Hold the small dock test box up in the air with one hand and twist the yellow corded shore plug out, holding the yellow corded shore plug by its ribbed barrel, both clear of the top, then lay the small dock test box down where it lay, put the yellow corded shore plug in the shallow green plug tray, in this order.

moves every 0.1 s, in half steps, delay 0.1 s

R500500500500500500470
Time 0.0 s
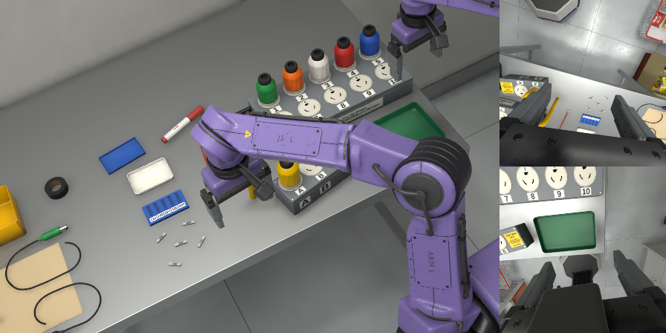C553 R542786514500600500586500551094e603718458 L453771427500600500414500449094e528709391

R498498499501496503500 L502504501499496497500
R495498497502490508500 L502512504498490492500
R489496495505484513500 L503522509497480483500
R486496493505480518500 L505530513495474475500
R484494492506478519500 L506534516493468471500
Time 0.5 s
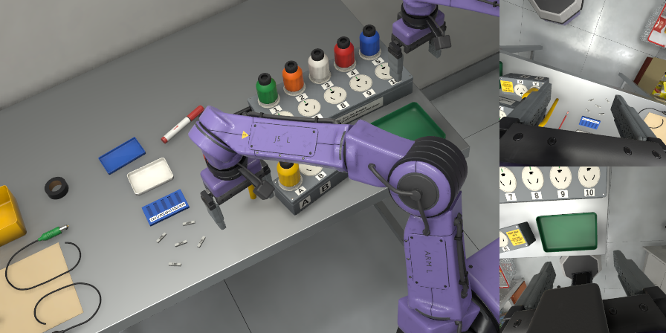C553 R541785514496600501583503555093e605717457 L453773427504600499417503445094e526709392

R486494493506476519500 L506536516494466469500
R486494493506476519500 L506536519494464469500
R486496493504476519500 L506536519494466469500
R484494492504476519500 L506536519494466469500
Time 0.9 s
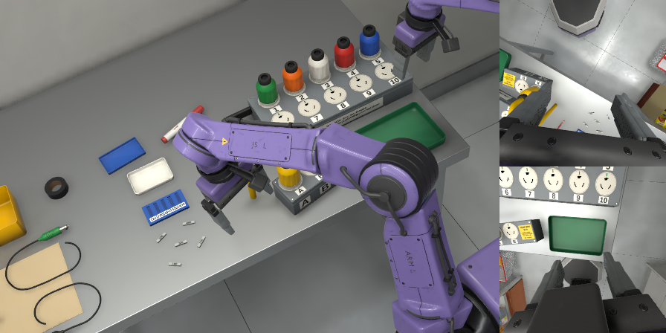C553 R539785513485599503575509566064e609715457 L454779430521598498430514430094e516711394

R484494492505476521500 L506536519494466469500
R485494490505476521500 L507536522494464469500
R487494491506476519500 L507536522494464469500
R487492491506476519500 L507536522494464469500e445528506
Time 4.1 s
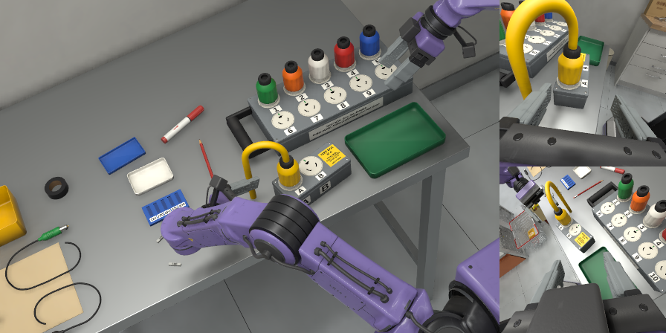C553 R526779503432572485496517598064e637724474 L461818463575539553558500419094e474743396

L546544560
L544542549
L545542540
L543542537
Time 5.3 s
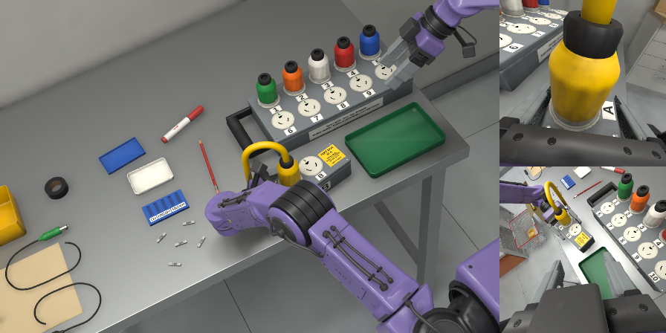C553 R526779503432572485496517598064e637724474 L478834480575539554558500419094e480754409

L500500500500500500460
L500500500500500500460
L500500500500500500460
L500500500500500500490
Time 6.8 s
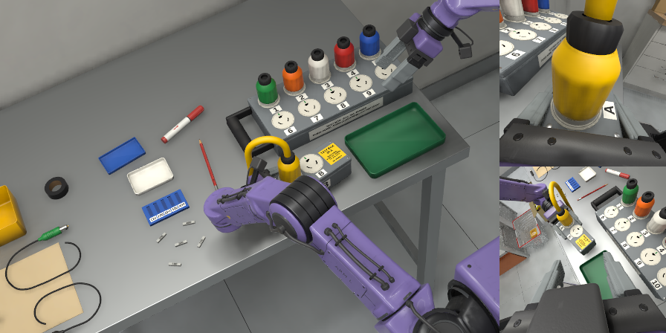C553 R523778502430569482490516598064e637726476 L479829480575540553558500419079e482749408

R469482467508470527500 L557414498501532498500
R466484465508468527500 L568430503501538498500
R462488464506468526500 L571442502501542498500
R449498458508470524500 L570446504503542499500
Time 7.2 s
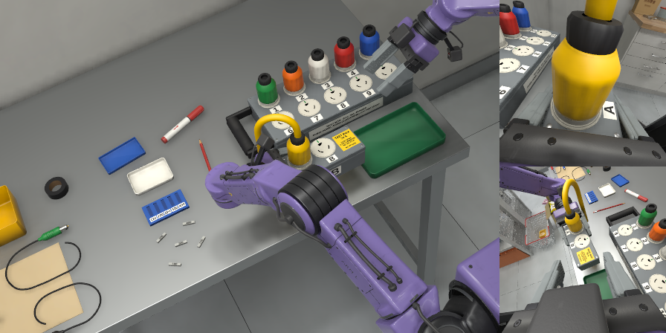C553 R518775497425560472471509595064e637732480 L487815480582540541545499411080e486741408

R436510452505474521500 L567452502503540499500
R432522454504482515500 L558456501501534498500
R441526459 L546466500501526498500
R461520476 L529476500501516498500
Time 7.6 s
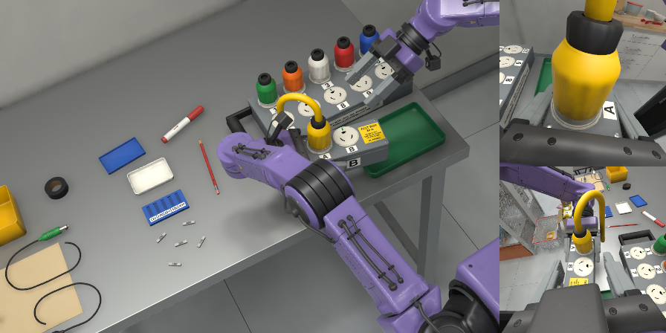C553 R508776490423552462456501590064e630738484 L498807480589540521523500403080e489740409

R483510486501500503500
R496502495 L506492499500504500500
R501500498
hold
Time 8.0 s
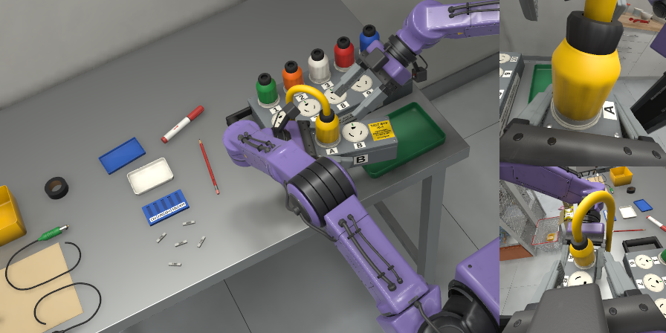C553 R503779486423550461455500589064e626740485 L502804480591539515516500401080e490740410

L498498499501500498500
hold
R493506493499500502500
R475518483498500506500 L501496498
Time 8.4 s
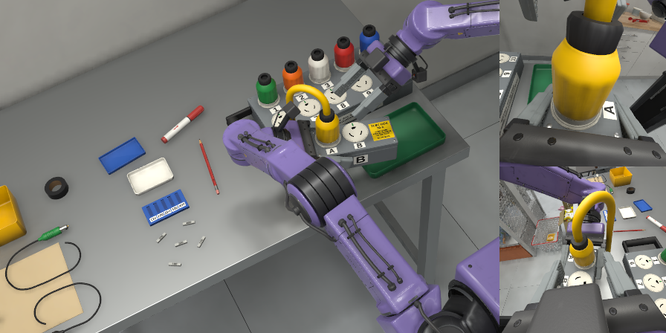C553 R503779487423550461455500589064e626740485 L502804480591539514515500401080e489740410

R459528475499500509500
R447532471
R447532471499500504500
R452528475
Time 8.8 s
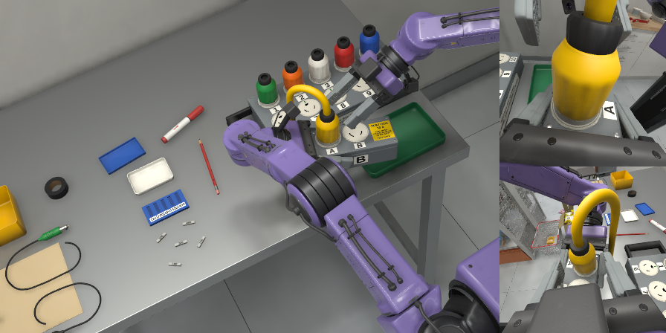C553 R498783483421547460454499589064e622743486 L502804480591539514515500401080e489740410

R464520478
R479512485
hold
hold
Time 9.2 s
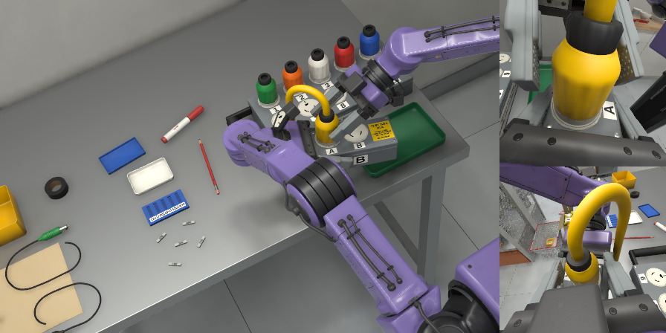C553 R491787480421546460454499589064e615746485 L502804480591539514515500401080e489740410

R500500500
R500500500500500500460
R500500500500500500460
R501498498500500500460
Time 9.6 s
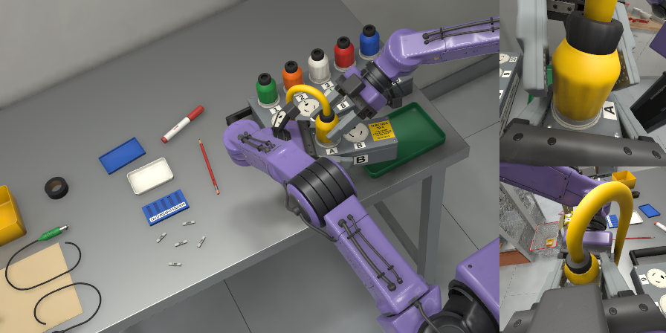C553 R490787480421546460454499589047e615746485 L502804480591539514516500401080e489740410

R500498500502500501490
R501498498502500501490
R500498500502500501490
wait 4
R501494498
R501490498500496500500
R501488498500486500500
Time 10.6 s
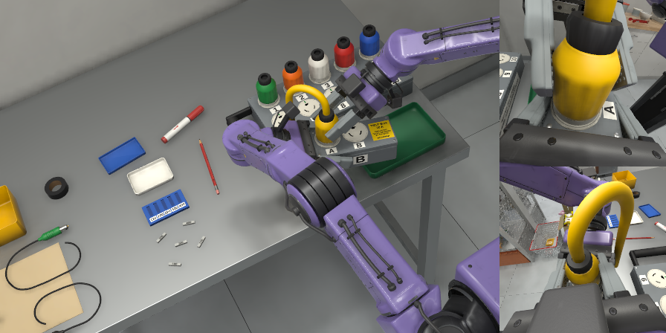C553 R490787480421546460454499589047e615746485 L501804480591539514516500401080e489740410

R502490497502476501500
R503490495502464501500
R503492495502458501500
R503492495502454501500
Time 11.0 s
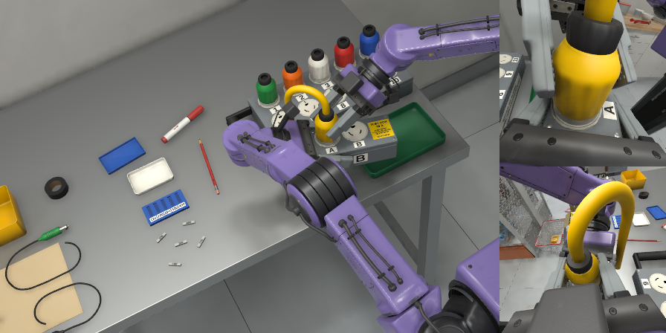C553 R490787479426547453446499584047e612748485 L501804480591539516517500401080e490740410

R503492495502456501500
R503492495502460501500
R503490495501468503500
R502486497501480503500
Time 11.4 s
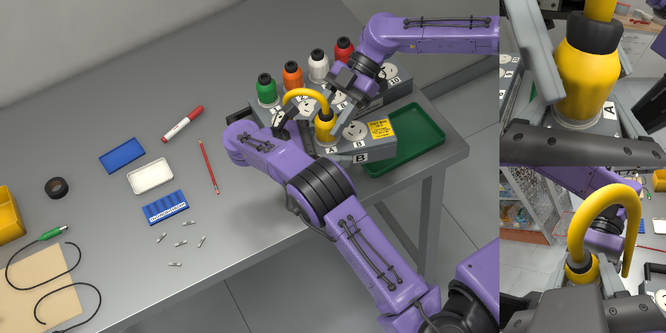C553 R491787479439548437427498569047e602755484 L501803481591539515517500401080e489740410

R504480498
R504474498
R504466498499496502500
R504456498
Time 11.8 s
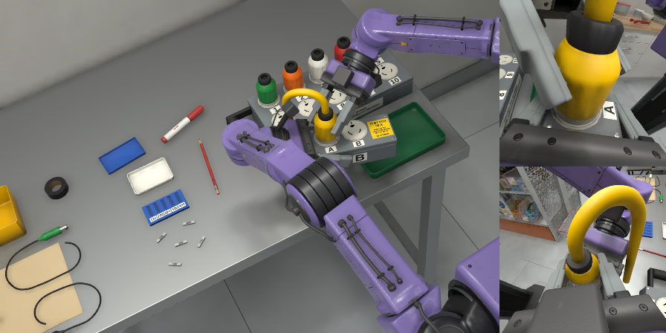C553 R491786479444549433422497563047e599756482 L501803481591539516517500401080e489739410

R504450498
R503454499
hold
hold
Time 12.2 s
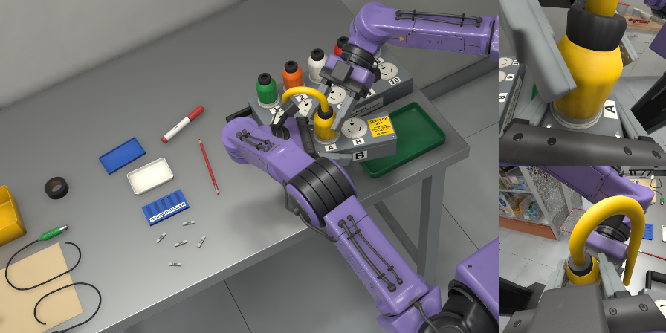C553 R491782479445549432421497561047e598755481 L501802481591539515516502401079e490739410

R504480501
hold
hold
R504484501495500504500
R506488502495502504500
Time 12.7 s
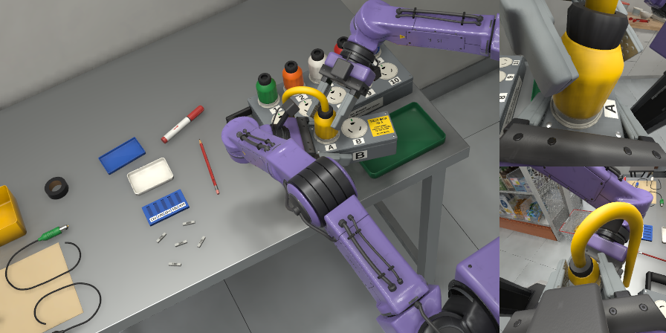C553 R491781478446549432421497561047e598755481 L501802481591540515515502401080e490739410

R504496501
R504504501496502502511
hold
hold
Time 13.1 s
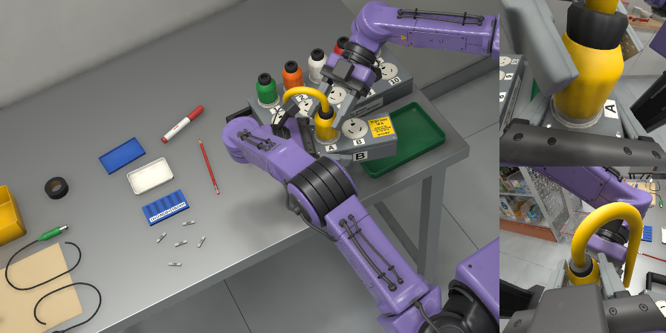C553 R491781478444547432421497562048e598755482 L501803480591540514515501401080e490739410

hold
R501510498
R501514498500506500500
R501520498499512502500
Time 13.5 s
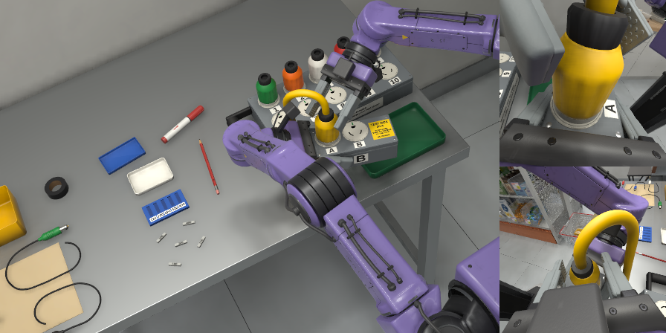C553 R491781479444546431422498562058e599755482 L502804480591539514515500401080e489740410

R501522498499516502500
R503520499499516502500
hold
hold
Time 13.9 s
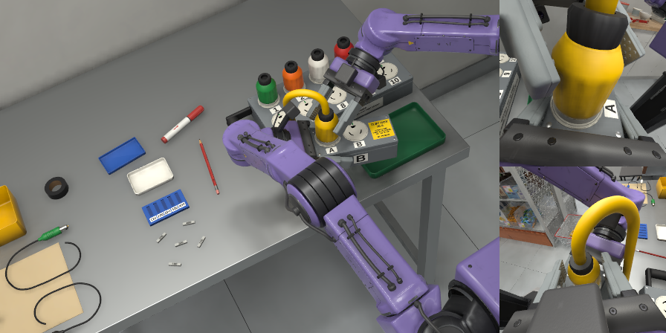C553 R491784479439545435427497568058e603755484 L502804480591539514515500401080e489740410

R500502500
R500500500500500500460
R501500498500500500460
R501498498500500500460
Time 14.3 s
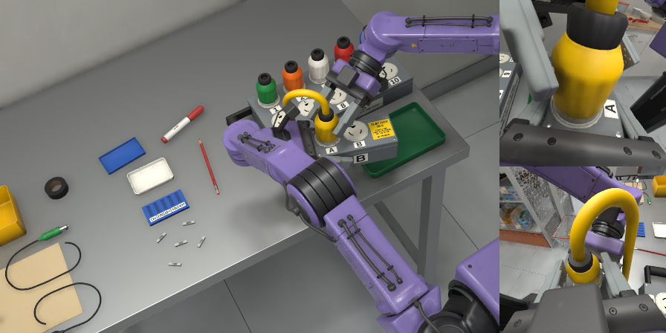C553 R491785479437545437428497570048e605754485 L502804480591539514515500401080e489740410

R501498498500500500490
R501498498500500500490
R501500498500500500490
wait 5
R501498498
R502498497
hold
hold
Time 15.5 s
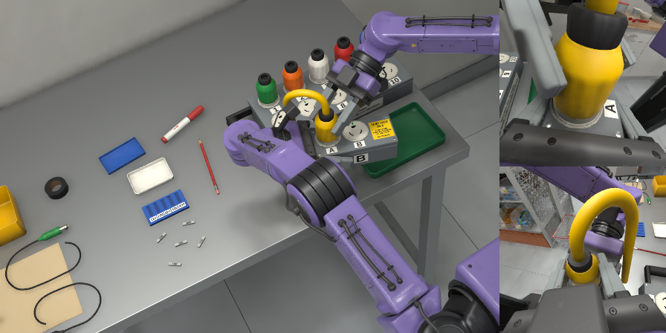C553 R491785479437545437428497570047e605754485 L502804480591539514515500401080e489740410

hold
R501496496500498500500
R502494497500492500500
R502492497500488500500
R502492494500482500500
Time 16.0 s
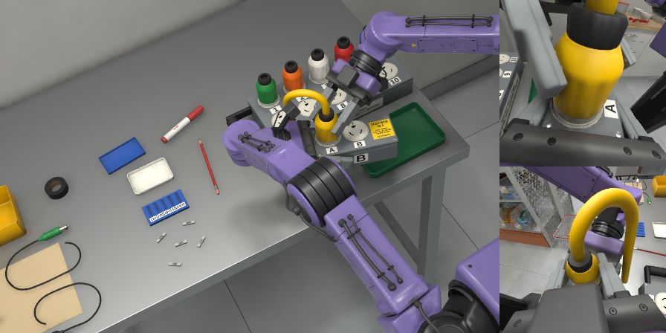C553 R491785479437545437428497569047e604754485 L502804480591539515516500401080e490740410

R502492494500480500500
R503492495500480500500
R502488497500486500500
R503484495
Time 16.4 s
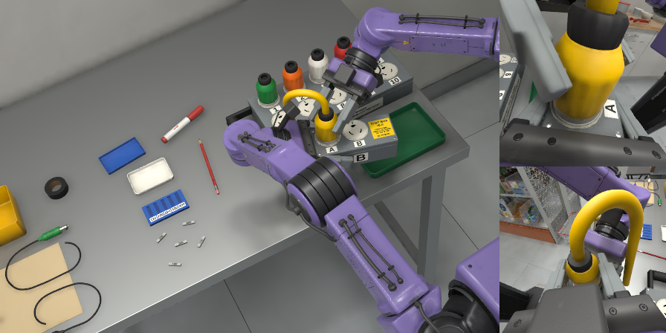C553 R491785479444546432422497562047e599757483 L502804480591539515517500401080e490740410

R503480495500496500500
R503476495
R503474495497502501500
R502474497497504501500
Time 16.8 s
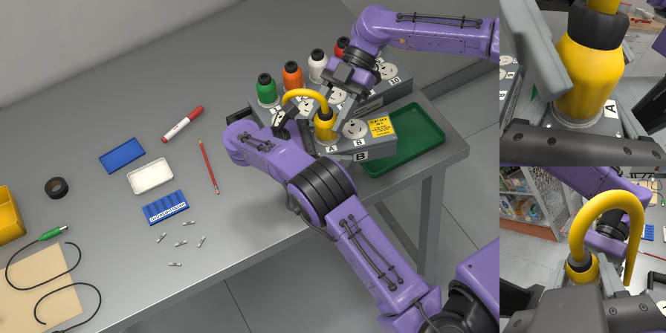C553 R491784479445547431421497561047e598756482 L501803481591539516517501401080e490739410

R502472497
R502470497
R504468498
R504480498499500502500
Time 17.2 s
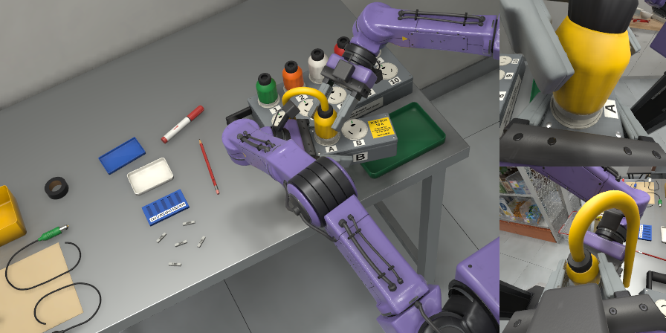C553 R491781479444547432422498563047e599755482 L501804480591539515516500401080e490740410

R503482499
R503482499
R503486499
R501490498
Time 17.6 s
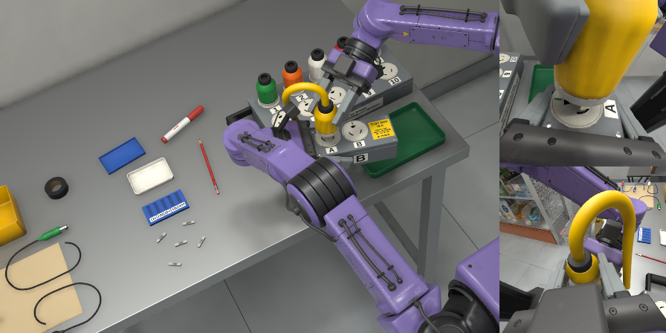C553 R492778479444546432422498563047e600754482 L502804480591539514515500401080e490740410

R501494498
hold
hold
hold
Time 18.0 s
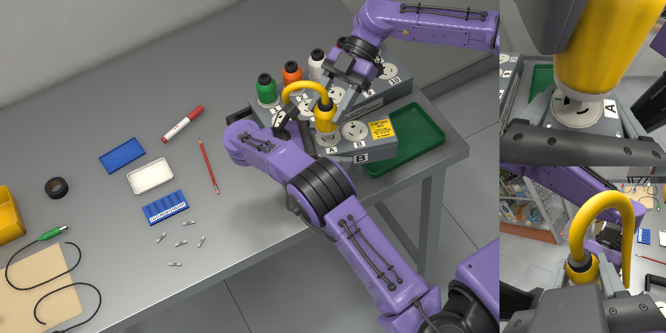C553 R492777479444546432422498563047e599753482 L502804480591539514515500401080e490740410

R516478501502500497500 L489520498501496498500e497514508
R534460504507498490500 L475544495501492498500
R548460508515500481500 L456560494501480496500
R551478511522502471500 L443556495501468496500
R548502511527504468500 L436552495502460494500
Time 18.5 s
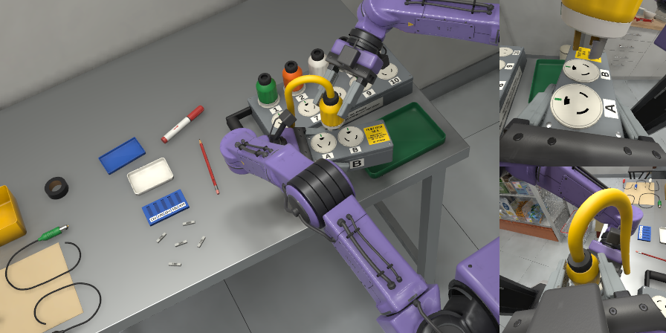C553 R496772479446551433422499562047e602749481 L498810480590539518520500402080e488743411

R544520510531506465500 L433546495503456495500
R543528512533508467500 L433546495503456495500e476512486
R543532515533508467500 L435548497501456496500
R543532515533508467500 L447558500501466496500
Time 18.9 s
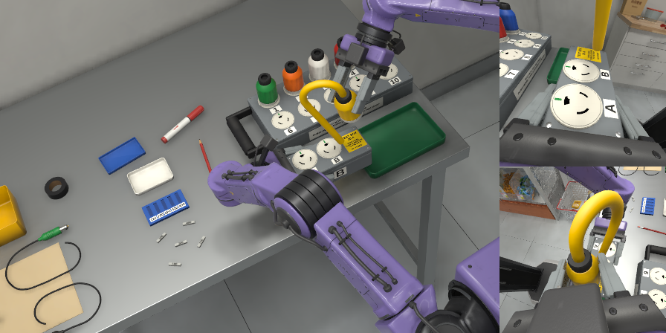C553 R503775481456571445424504565047e605741479 L487819480584536540543500410080e483746408

R543532515531508465500 L460568502501474498500
R541530514531508465500 L476568503501486498500
R543530515531508465500 L488558504
R546528514533506467500 L496536502
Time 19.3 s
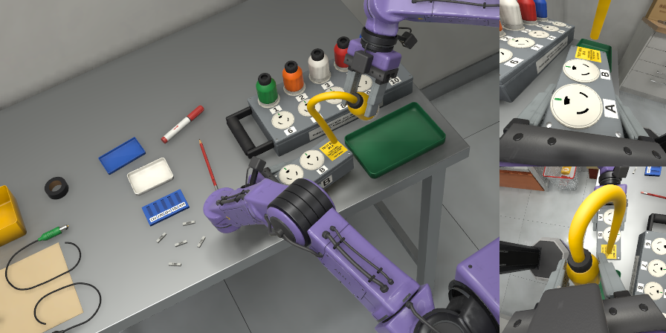C553 R510780484470587461429506570047e605734475 L479830480577535554558500418080e480752408

R546528514533506467500 L502520501500500500515
R544528513533508467500 L503508499
R544526513534508465500
R543526515534508465500
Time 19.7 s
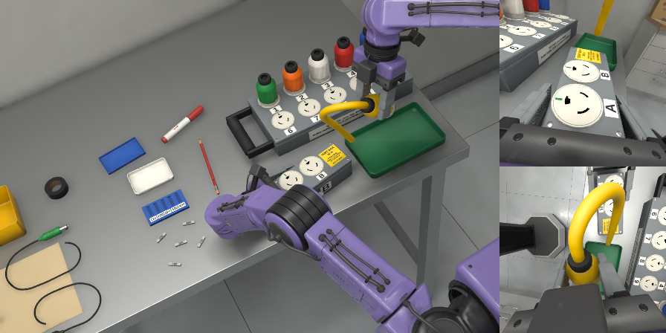C553 R518786486487597479433507574047e604729470 L479835480576535555558500419094e479756409

R542526517531508465500e478484468
R545526516531508465500e477488470
R545524516531508465500e475490469 L497496498
R546524514533508467500 L483484486
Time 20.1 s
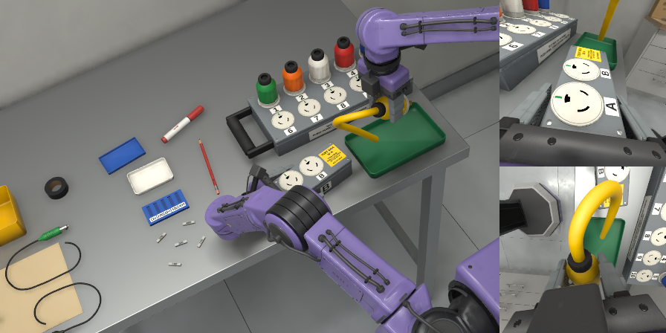C553 R525790489506600497438506578047e601725464 L479835480576535554558500419094e479756409

R543520515533506467500 L464470471e488482482
R541520514533506467500 L449458458e482476473
R541518514530506467500 L441452452e481474468
R536516510528506470500 L437446450e477474463
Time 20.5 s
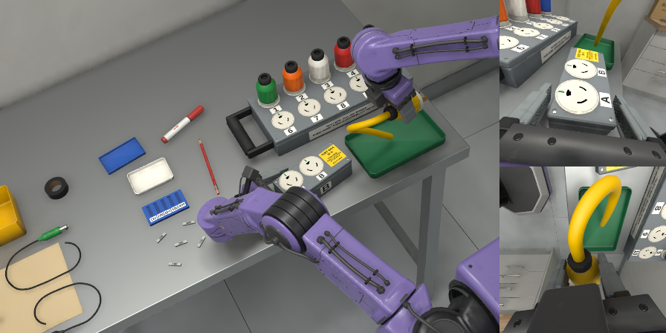C553 R532795492526595515442503581047e596724458 L474831477576535555558500419094e477754406

R532514510524506475500 L437440450499500502500e479468459
R520508506516504484500 L441426448498500503500e486456457
L447412447497500505500e493444454
L459410450497500505500e500440457
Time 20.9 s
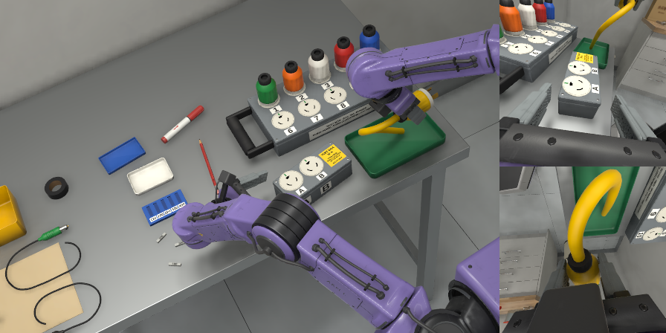C553 R537797493541587527445500583047e591724454 L463821469576536555559500419094e474748400

L469420460497500505500
L481446475
hold
L496492495
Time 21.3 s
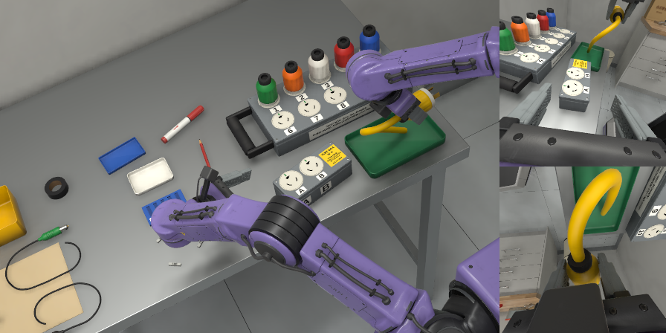C553 R538797493542587527445500584047e591724453 L457808461574539554559500419094e474739393

hold
hold
hold
hold
R498522506
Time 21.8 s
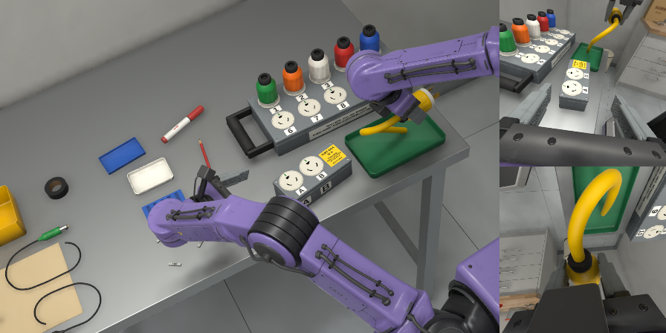C553 R538797493542587527445500584047e591724453 L457807461575539554559500419094e474739393

R493546514
R490572522
R485586529
R485596529e476564542
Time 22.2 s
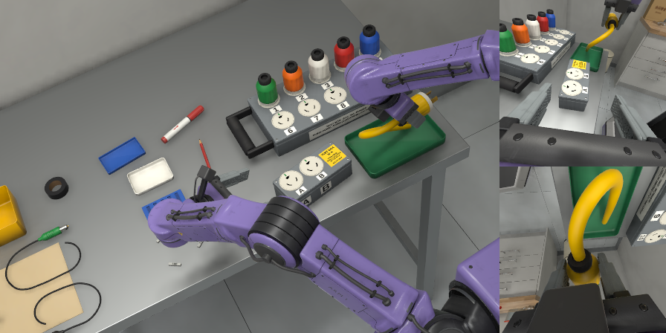C553 R537803495542587527445500584047e589727455 L457807461575539554559500419094e474739393

R486598531e478570546
R487596530e479572541
R488592528
R490582522
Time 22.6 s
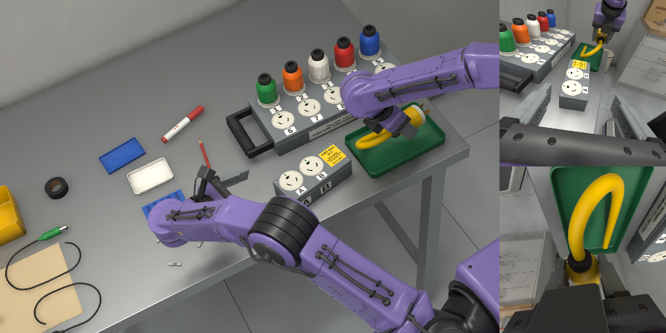C553 R535820500542587527445501584047e585738462 L457807461575539554559500419094e474739393

R492572516e485554519
R494560513e491552523
R496550509e494544520
R497536508
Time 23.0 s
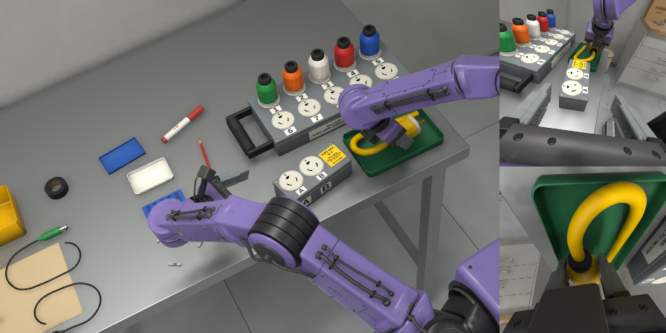C553 R533832503542587527445500584047e582748465 L457807461575539554559500419094e474739393

R499522504500500500513
R499510502
R500502500501500498500
R500500500
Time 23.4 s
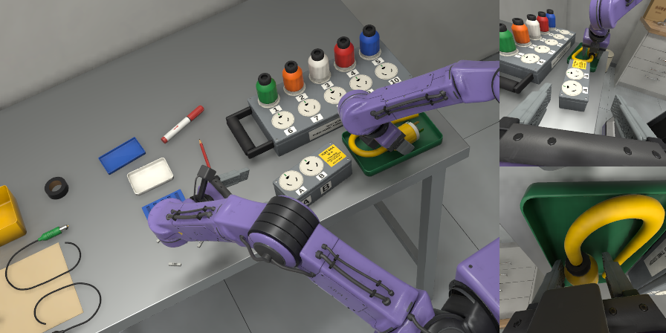C553 R532837505541587527445500584060e581752467 L457807461575539554559500419094e474739393

hold
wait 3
R499500502
hold
hold
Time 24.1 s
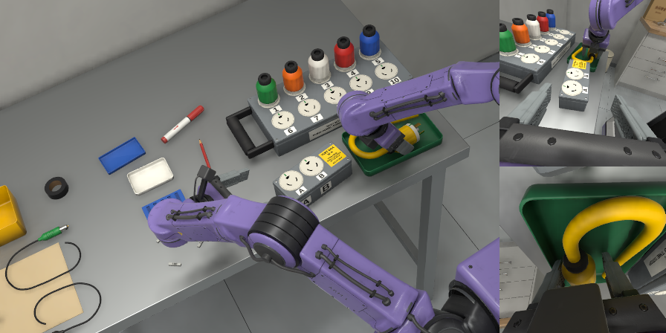C553 R532837505542587527445500584060e581752467 L457807461575539554559500419094e474739393

hold
R498478499
R497456498
R493426493
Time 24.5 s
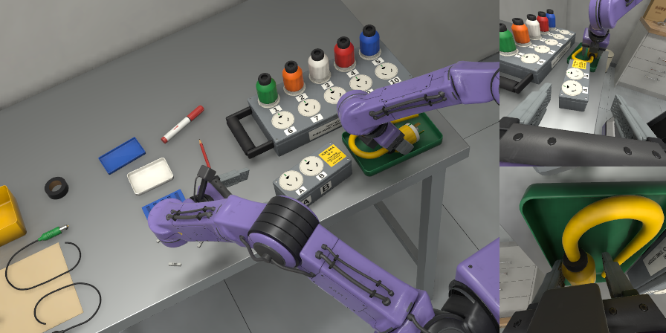C553 R532836505542587527445500584060e581752466 L457807461575539554559500419094e474739393

R490410486
R487400479
R485400475
R487410477e507466483
